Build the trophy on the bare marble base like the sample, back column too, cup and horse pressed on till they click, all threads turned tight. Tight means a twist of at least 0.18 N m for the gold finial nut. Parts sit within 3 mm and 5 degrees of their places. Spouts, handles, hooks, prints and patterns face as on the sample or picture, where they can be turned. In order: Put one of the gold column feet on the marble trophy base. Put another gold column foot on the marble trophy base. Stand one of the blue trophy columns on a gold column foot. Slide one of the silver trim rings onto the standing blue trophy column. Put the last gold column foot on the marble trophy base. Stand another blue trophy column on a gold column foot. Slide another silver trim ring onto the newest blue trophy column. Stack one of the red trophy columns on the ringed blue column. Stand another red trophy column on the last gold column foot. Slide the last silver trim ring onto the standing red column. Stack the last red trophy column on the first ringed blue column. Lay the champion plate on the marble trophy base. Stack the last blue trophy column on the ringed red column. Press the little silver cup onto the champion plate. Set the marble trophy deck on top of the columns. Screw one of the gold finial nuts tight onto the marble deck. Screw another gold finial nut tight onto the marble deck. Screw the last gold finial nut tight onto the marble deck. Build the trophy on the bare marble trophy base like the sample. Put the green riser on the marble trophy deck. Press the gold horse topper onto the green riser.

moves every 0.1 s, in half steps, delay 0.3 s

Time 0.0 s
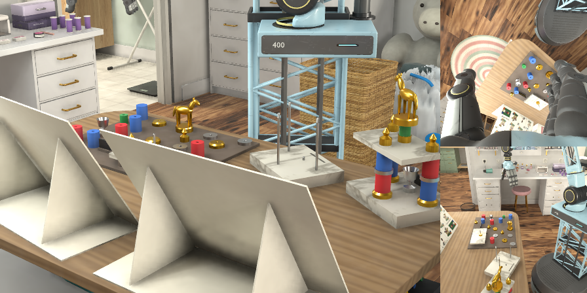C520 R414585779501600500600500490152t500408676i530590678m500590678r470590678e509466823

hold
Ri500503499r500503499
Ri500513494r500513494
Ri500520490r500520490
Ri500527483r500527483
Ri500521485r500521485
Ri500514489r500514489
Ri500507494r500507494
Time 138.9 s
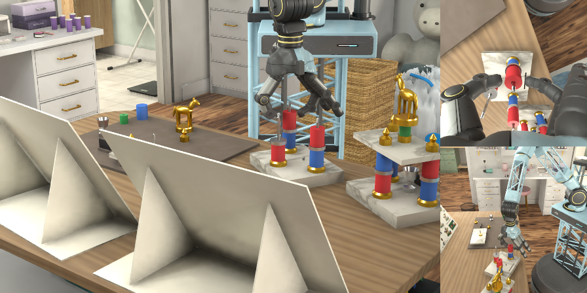C520 R543638677501600500594499533042t500466657i530618663m500531660r470619662e506489753

R500464500i500503497
R500468500
R500478500i500502498r500504496
Ri500504496r500505496
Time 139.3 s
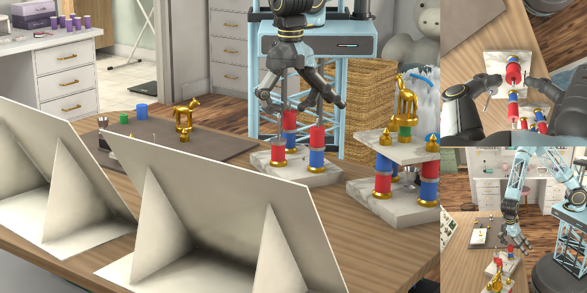C520 R543633677501600500594499534041t500467658i530623659m500531660r470624658e507487756

hold
hold
Rm500500501r500501499
Rt500493507m500507507
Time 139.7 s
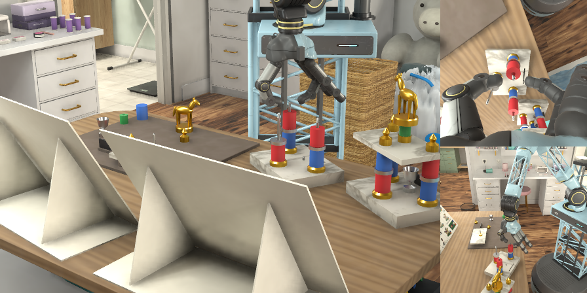C520 R543630677501600500594499533041t500467658i530622660m500531660r470623658e508485758

Rt500477517m500525517
Rt500457519m500545518
Rt500451511m500548510
Rt500463502
Rt500479497m500515498
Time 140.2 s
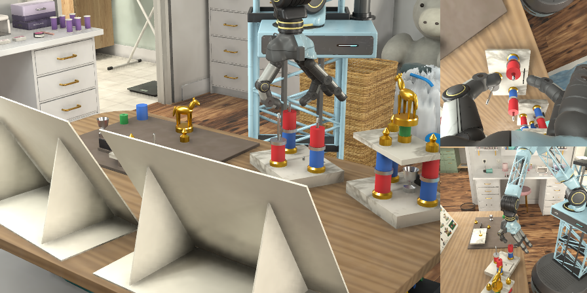C520 R543630677501600500594499533059t500459666i530622660m500541669r470625657e508485758

hold
hold
R501486502t500501500i500503497m500499500
R500472500t500505500m500495500
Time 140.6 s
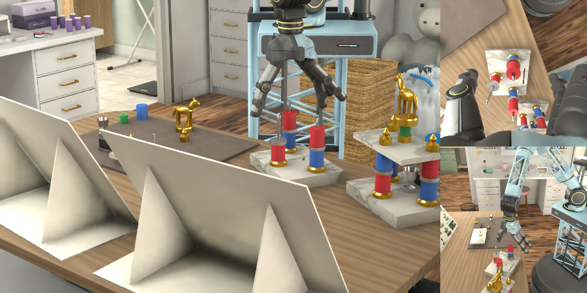C520 R543630677501600500594499533152t500412677i530622660m500588679r470625657e507485758

R498454501t500508500m500492500
R497446500t500510500m500490500
R491456502t500510499m500490499
R481474503500498500500t500509499m500490499
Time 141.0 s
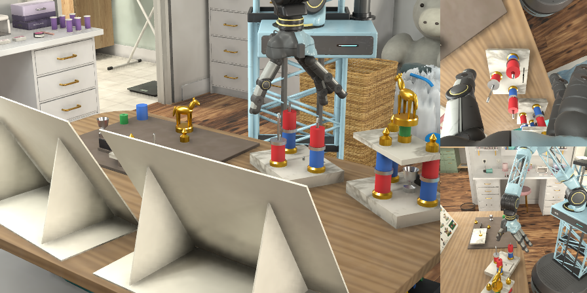C520 R543627677501600500594499534152t500410676i530621660m500588679r470625657e508483760

R461494505500494500500t500507499m500490499e476502515
R440506507500492500500t500506500m500490500e465510518
R418514513500488500500t500506500m500489500e455514521
R403518516500486500500t500507500m500489500
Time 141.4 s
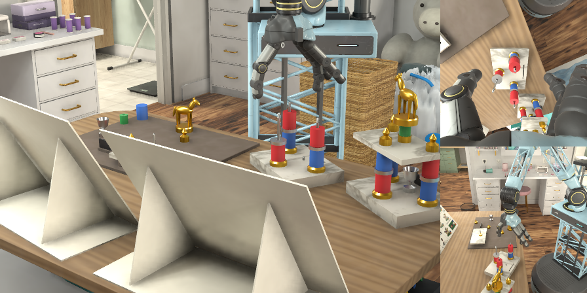C520 R541618678501600500594499534129t500422676i530621660m500574678r470625657e509480766

R394518516500486500500t500508500m500489500
R393522517500486500500t500508500m500489501
R393522517501484502500t500509500m500489501
R393524517501484502500t500509500m500488500
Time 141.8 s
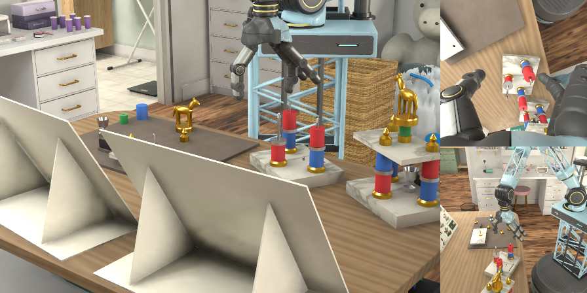C520 R526620680501600500591499542109t500429676i530621660m500561678r470625657e500482770

R393526514500486500500t500509500m500488500
R394526516498486501500t500509500m500488500e446532526
R394524516500486503500t500509500m500489500e447534528
R394524519500486503500t500509500m500489500e450536525
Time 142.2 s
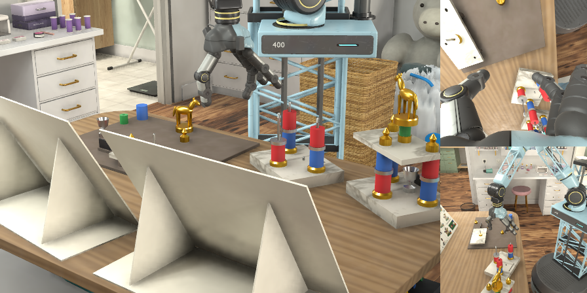C520 R503625683501600500586499552086t500438676i530621660m500548678r470625657e489487775

R394526516500486500500t500510500m500489500e452536524
R394524516500484500500t500511500m500488500e453538523
R394524516500484500500t500512500m500488500e455540524
R394524516500486503500t500512500m500494500e456542523
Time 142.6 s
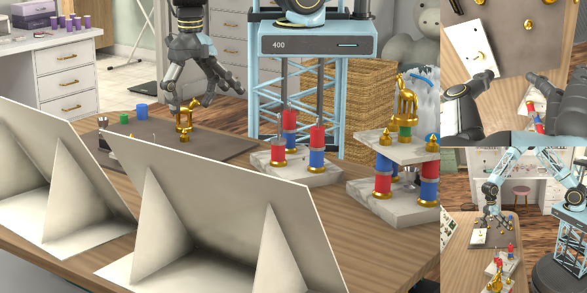C520 R484630685501600500581499559066t500447676i530621660m500536678r470625657e478494781

R394524516500486503500t500512500m500495500
R394526516498486501500t500512500
R396526515498486501500t500512500
R400524516500486503500m500498499
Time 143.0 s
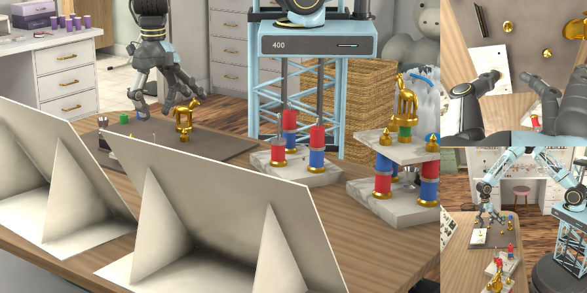C520 R459636689501600500573499569037t500461676i530621660m500521679r470625657e467503786

R420526512500488503500t500509497i500502498m500486494r500497502
R441530509498492501500t500502500i500504497m500500499r500499500
R467528505t500503500m500503501r500501499
R487522501t500508497i500502498m500492497r500499501
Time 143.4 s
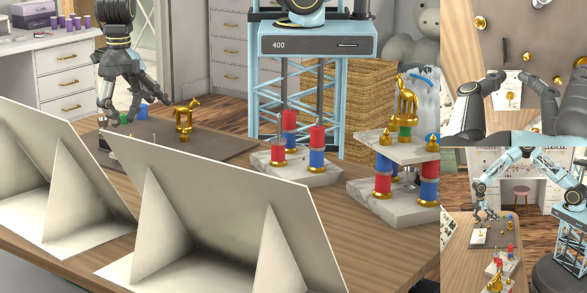C520 R437641692501600500565499576022t500474676i530621660m500519678r470625657e459513789

R502514499501500502500t500519493i500496503m500474488r500495504
Rt500499500i500501499m500503501r500501500
Rt500495503m500513506
Rm500513505
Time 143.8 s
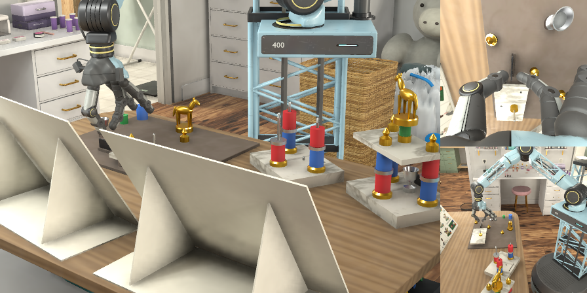C520 R428647693501600500562499578012t500479675i530624658m500514676r470624657e455519789

hold
hold
R499510498498500501500m500501500
R496522495
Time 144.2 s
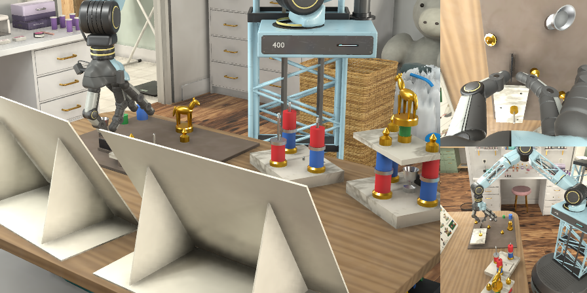C520 R429647693501600501562499578012t500480675i530624658m500516678r470625657e455519789

R498532494e488524495
R499536496t500502500m500498500
R500532500t500505500m500495500
R500522500t500505500
